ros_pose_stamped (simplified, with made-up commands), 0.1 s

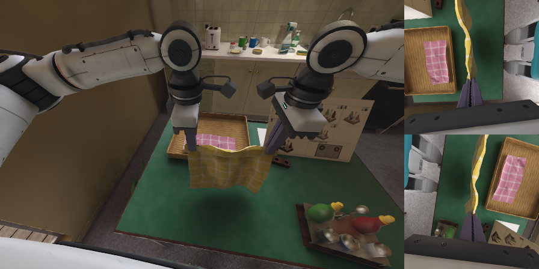R 426 -145 279, 3 0 -100, 99 11 3, 2. L 401 84 279, 3 0 -100, -99 -10 -3, 2. Base. Head 9 46. Camera 150 13 593, 69 11 -72, 16 -99 0
right_pose: {position: {x: 0.4257, y: -0.1454, z: 0.2795}, orientation: {x: 0.669, y: 0.743, z: 0.013, w: 0.010}}
right_gripper: {position: 0.0022}
left_pose: {position: {x: 0.4013, y: 0.0836, z: 0.2785}, orientation: {x: -0.743, y: 0.669, z: -0.012, w: 0.009}}
left_gripper: {position: 0.0022}
base: {forward: 0.0000, left: 0.0000, turn_left: 0.000}
head: {pan: 0.161, tilt: 0.798}

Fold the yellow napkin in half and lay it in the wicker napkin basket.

right_pose: {position: {x: 0.4620, y: -0.1239, z: 0.2903}, orientation: {x: 0.681, y: 0.731, z: 0.024, w: 0.020}}
right_gripper: {position: 0.0042}
left_pose: {position: {x: 0.4469, y: 0.1068, z: 0.2893}, orientation: {x: -0.731, y: 0.682, z: -0.022, w: 0.022}}
left_gripper: {position: 0.0042}
base: {forward: -0.0001, left: 0.0000, turn_left: 0.000}
head: {pan: 0.162, tilt: 0.798}
